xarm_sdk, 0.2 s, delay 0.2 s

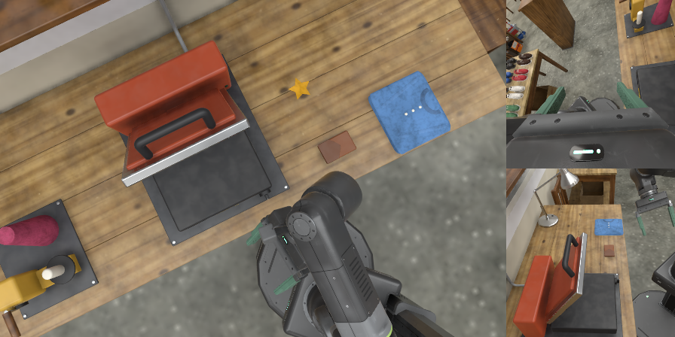R 307 -108 494, 25 68 -69, 73 -60 -33, 99. Camera 364 -219 1281, 4 -7 -100, -95 -32 -1
arm.set_servo_cartesian([307.0, -108.1, 493.6, -154.5, -40.1, 33.1])
arm.set_gripper_position(765)

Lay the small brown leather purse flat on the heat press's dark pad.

arm.set_servo_cartesian([290.6, -121.6, 412.7, -154.4, -42.9, 50.6])
